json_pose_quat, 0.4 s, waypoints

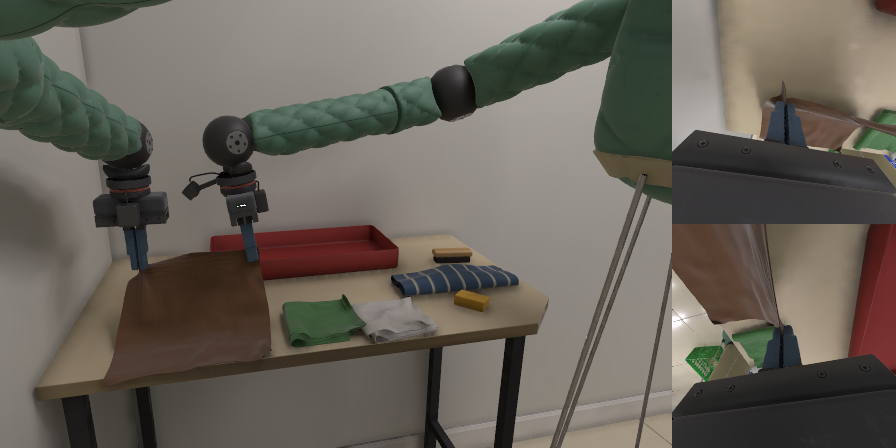R 673 284 123, -6 -12 -99, 88 -47 0, 2. L 765 458 123, 0 0 -100, -47 -88 0, 3. Base. Camera -55 697 417, 73 -62 -28, -65 -76 0
{"right": {"position": [0.673, 0.284, 0.123], "rotation": [0.036, 0.855, 0.514, -0.059], "gripper": 0.002}, "left": {"position": [0.765, 0.458, 0.123], "rotation": [0.001, 0.970, -0.243, -0.001], "gripper": 0.003}, "base": [0.000, 0.000, 0.000]}

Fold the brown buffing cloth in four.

{"right": {"position": [0.687, 0.276, 0.125], "gripper": 0.006}, "left": {"position": [0.779, 0.450, 0.125], "rotation": [0.000, 0.970, -0.243, -0.001], "gripper": 0.005}}
